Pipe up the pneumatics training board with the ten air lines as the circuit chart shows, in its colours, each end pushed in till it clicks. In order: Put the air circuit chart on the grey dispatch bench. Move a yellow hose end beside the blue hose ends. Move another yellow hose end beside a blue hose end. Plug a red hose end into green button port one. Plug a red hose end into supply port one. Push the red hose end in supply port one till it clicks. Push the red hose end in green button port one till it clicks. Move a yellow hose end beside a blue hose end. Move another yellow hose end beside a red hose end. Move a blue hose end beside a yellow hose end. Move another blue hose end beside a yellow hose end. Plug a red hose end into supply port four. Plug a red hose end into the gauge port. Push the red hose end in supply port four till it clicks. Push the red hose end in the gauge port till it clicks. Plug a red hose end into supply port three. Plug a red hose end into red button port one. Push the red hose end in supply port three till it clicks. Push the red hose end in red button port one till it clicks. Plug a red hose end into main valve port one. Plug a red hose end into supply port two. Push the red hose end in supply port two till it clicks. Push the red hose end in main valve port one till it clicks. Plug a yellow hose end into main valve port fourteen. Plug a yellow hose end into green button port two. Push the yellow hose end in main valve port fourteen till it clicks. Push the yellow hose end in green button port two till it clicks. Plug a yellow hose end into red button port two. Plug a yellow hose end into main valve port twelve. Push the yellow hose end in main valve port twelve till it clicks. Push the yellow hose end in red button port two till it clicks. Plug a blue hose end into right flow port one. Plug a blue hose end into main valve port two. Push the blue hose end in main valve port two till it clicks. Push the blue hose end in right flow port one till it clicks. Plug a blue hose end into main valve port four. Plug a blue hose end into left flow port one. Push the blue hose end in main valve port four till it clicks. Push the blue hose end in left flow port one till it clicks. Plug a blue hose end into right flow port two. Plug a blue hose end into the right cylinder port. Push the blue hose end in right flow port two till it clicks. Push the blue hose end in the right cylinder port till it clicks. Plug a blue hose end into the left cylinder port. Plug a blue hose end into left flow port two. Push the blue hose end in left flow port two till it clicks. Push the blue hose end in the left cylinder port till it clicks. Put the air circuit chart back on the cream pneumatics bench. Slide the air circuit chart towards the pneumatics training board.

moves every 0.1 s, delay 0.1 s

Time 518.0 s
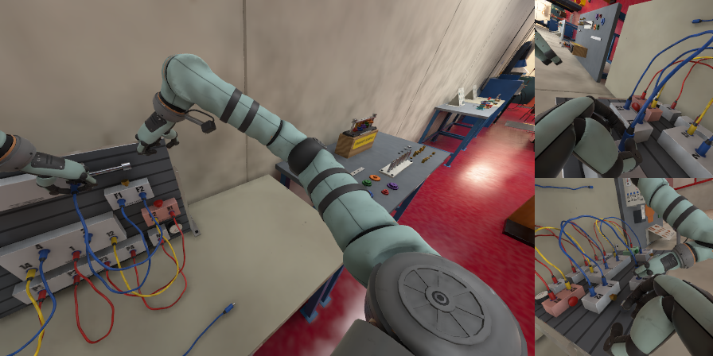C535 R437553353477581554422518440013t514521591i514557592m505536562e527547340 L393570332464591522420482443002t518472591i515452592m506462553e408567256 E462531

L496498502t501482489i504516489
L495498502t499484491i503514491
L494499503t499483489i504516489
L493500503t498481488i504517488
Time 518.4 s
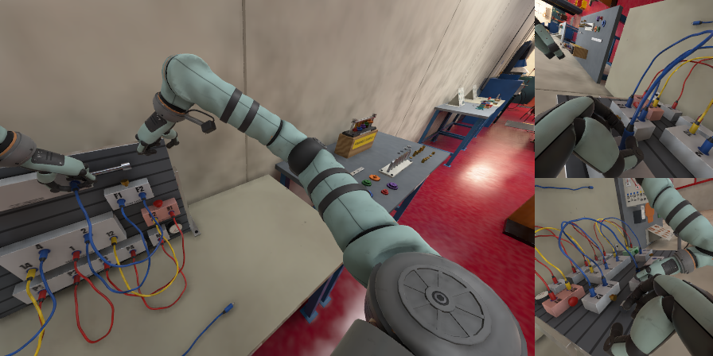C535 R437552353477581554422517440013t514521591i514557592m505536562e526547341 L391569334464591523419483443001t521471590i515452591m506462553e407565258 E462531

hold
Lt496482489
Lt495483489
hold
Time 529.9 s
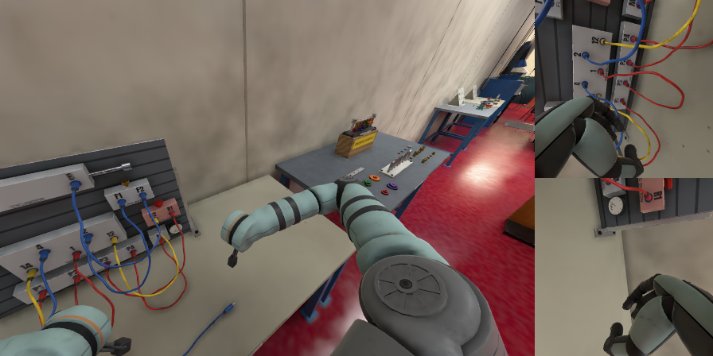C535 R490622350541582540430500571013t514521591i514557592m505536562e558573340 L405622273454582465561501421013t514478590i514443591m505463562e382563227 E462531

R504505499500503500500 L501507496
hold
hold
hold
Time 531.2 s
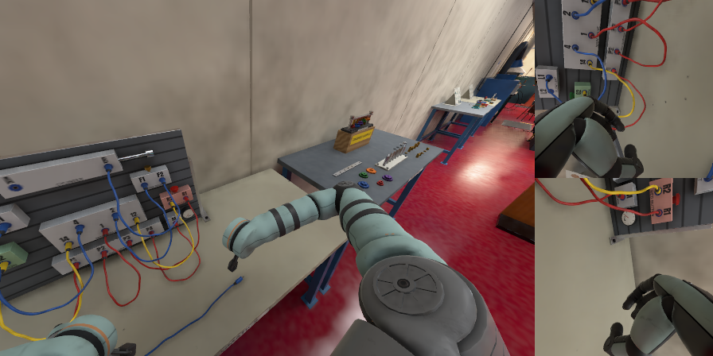C535 R492626350544582538435500576013t514521591i514557592m505536562e559576343 L406627271457582463565500424013t514478590i514443591m505463562e384564231 E462531

B479525500
B489514500
hold
hold
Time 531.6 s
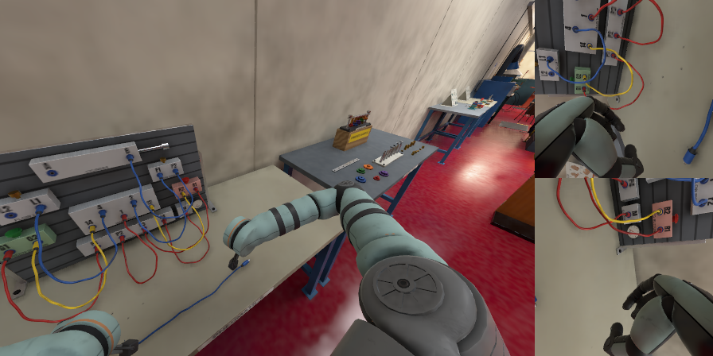C534 R492626352544582538435500576013t514521591i514557592m505536562e559576342 L406627272457582463565500424013t514478590i514443591m505463562e384564231 E462531

hold
hold
hold
hold
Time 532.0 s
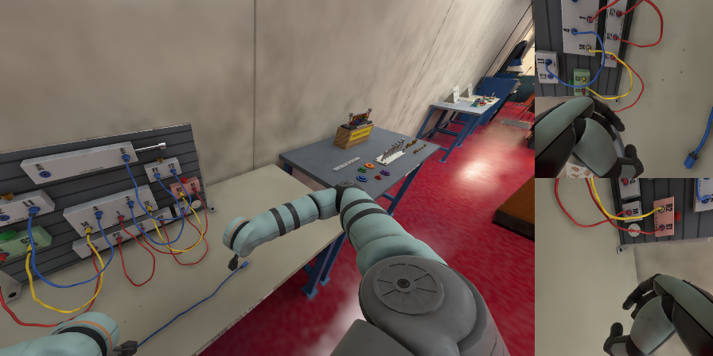C535 R492626350544582538435500576013t514521591i514557592m505536562e558575339 L406627271457582463565500424013t514478590i514443591m505463562e383564228 E462531

hold
hold
hold
R500499499 L500499499
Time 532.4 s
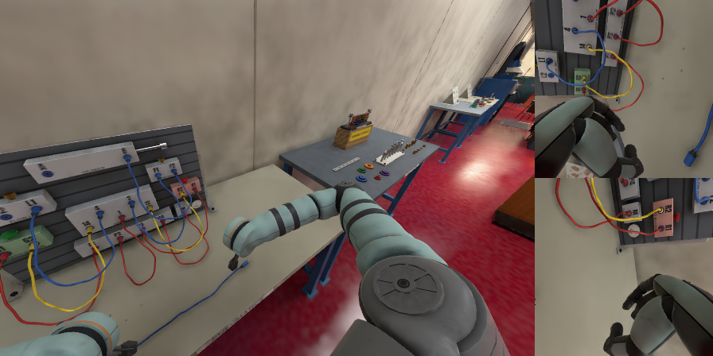C535 R492626350544582538435500576013t514521591i514557592m505536562e558575339 L406627271457582463565500424013t514478590i514443591m505463562e383564228 E462531

R500502496 L499502495
R499508494 L497507492
R498516491 L493515487
R497523489 L489521483
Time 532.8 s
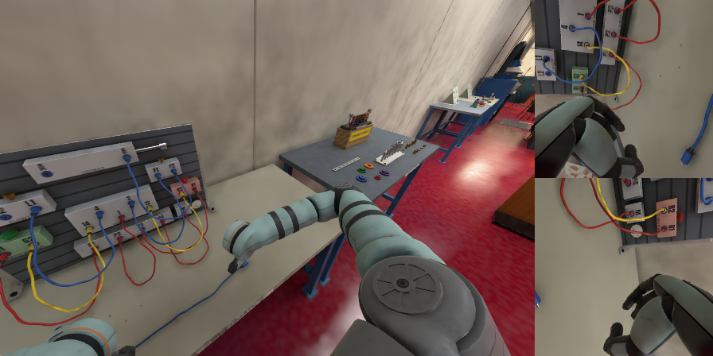C535 R492630349544582537435500576013t514521591i514557592m505536562e557577339 L404629269457582463565500424013t514478590i514443591m505463562e383566227 E462531

R496527487500499500500 L488526482500499500500
R496530485 L489529481
R496529486500499501500 L491529483
R497524488e492514494 L493526487
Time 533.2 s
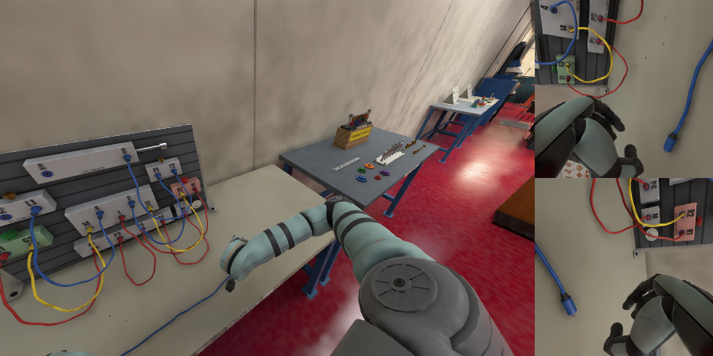C535 R490644343543582538434500575013t514521591i514557592m505536562e554588335 L399644260457582462566500425013t514478590i514443591m505463562e381575216 E462531

R498518490e493509496 L495520491
R499511494 L497513494
R500505496
L501500499
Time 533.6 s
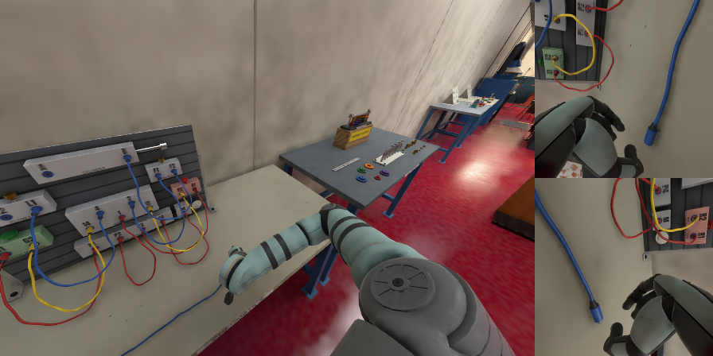C535 R489650340543582538434500575013t514521591i514557592m505536562e552591334 L397650258457582462566500425013t514478590i514443591m505463562e381578214 E462531

hold
R500498500
R500499500 L501499499
R500502499 L501503499500499500500
R501506499 L501507500
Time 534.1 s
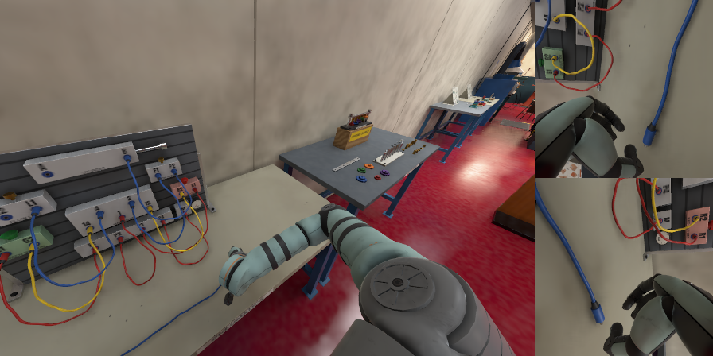C535 R489651340543582538434500575013t514521591i514557592m505536562e552591334 L397650258457582462566500425013t514478590i514443591m505463562e381579214 E462531

R500511500 L501511500500499501500
R500514499 L501514500
R501513499 L501513499
R501510499 L501510499
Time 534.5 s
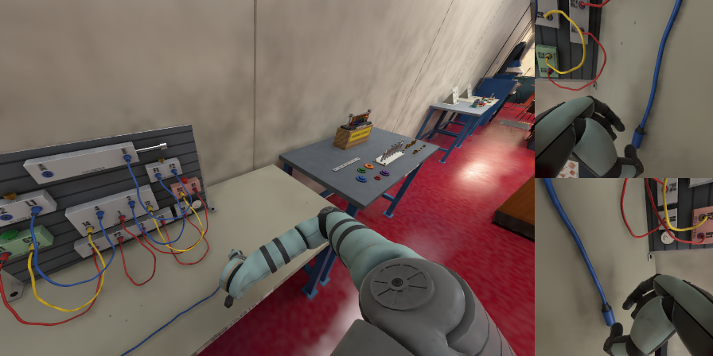C535 R489656340543582538434500575013t514521591i514557592m505536562e551594332 L397657258457582461567500426013t514478590i514443591m505463562e383583215 E462531

R500507499 L501507499
R500504499 L501504499
hold
hold
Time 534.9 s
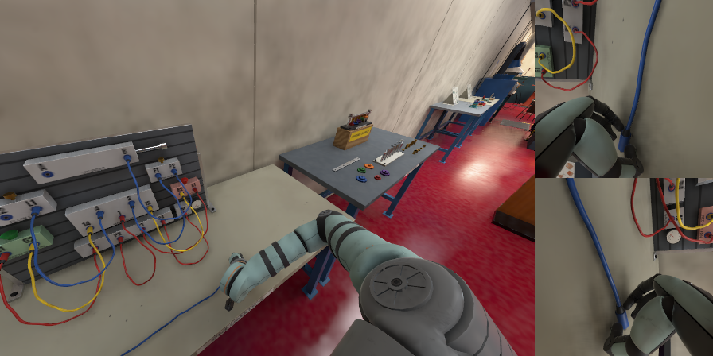C535 R489659340543582538434500575013t514521591i514557592m505536562e550595332 L397659258457582461567500426013t514478590i514443591m505463562e384585215 E462531

hold
Rt500503500i500497500 Lt501498500i500502500
R500498500t500505500i500495500 L500498499t501495500i500504500
hold
Ri500495500 L500498500500499500500i501504500
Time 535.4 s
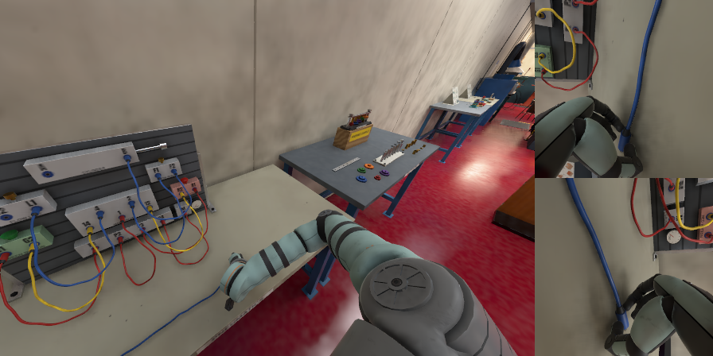C535 R489659340543582538434500575008t514524591i515554592m505536562e550595332 L397659258457582461567500426009t514476590i515445591m505463562e384584215 E462531

R501498499t500502500i501495500 Li500504500
Ri501495500 Lt500499500i500504500
Rt500502500i501495500 Lt500499500i500504500
Rt500500499i500498499 Lt500498500i500504500
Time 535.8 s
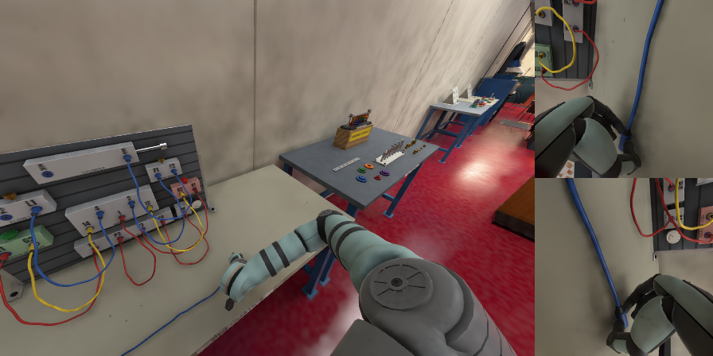C535 R489659340543582538434500575004t514526591i515549592m505536562e550595332 L397659258458582461568500427004t514473590i515450591m505463562e384585215 E462531

R501498499t501503498i501496497m500500499 Lt500501500i500501500
R500497499t501506496i501494495m500500497 L501497499t501498498i501503498m500500499
R499492499i501494496 L501492499500501500500t501494497i501505497m500500497
R498485499500498500500t501507497i501494497m500500497e499492505 L500486501500503500500t501493497i501506497
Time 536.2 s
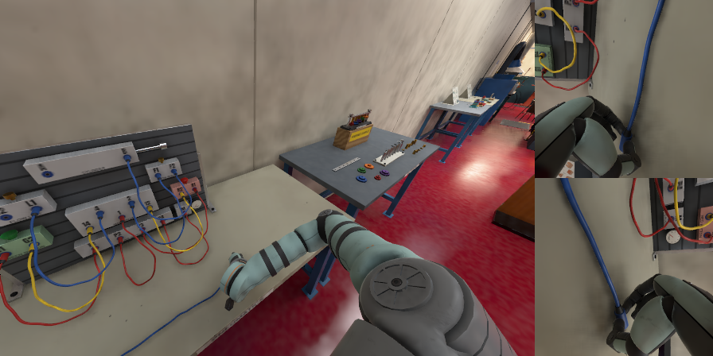C535 R489659340543582538434500575003t515527590i516548591m505536560e550595332 L397659258458582461568500426004t515473590i515451591m505463562e384584215 E462531

R494475497500494499500t500504499i500496499m500500497e498485509 L499476504500507499500t500493497i501507497m500500497
R489466496499489498500i500497499 L499467507499512498500t500494498i501506498m500500497e489471497
R484458494499484498500t500503499m500500497 L498460509499517498500t500495498i501505498e488463494
R480453493498481498500t500504499i501496498 L498455512498521498500t501494498i501506497m500500497e488459489
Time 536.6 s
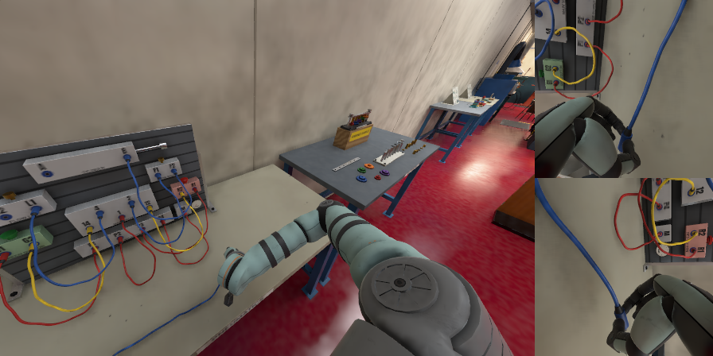C535 R485647339539582542425502566003t515527590i515548592m505536557e550589335 L397647261454582467557498418003t515472590i515451592m505463558e381576214 E462531

R478450493498480497500t501505498i501495497m500500498 L497453514498523498500t501493497i501507496e490456485
R478450493498479497500i501494497m500501498 L497452514498524497500m500500498
R478450493498479497500t501506498 L496452514497524497500t501492497i502508496m500500498
R477449492498478497500t500507497i501493497 L496452515497524498500m500500498
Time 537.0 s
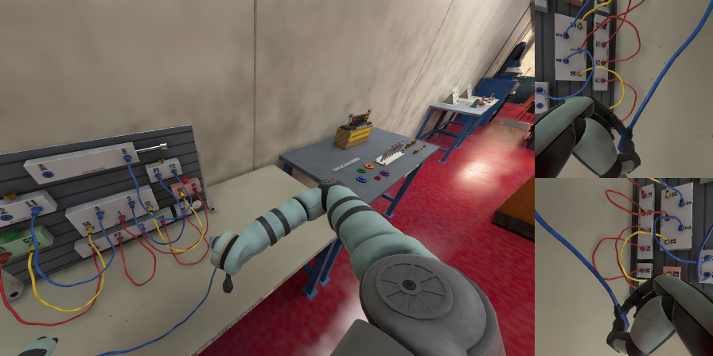C535 R473623336526582552407508535003t515527590i515548592m505537554e548571341 L395625269447583484519493402003t515472590i515451591m505463555e376553204 E462531

R477449492497478497500t500508497m500501499 L496451515498524498500m500499498
R478450493497479497500i501492496 L496452514497524498500
R478450494498479498500i502492496 L496452514497524499500
R478449494498479498500 L496452515497524499500
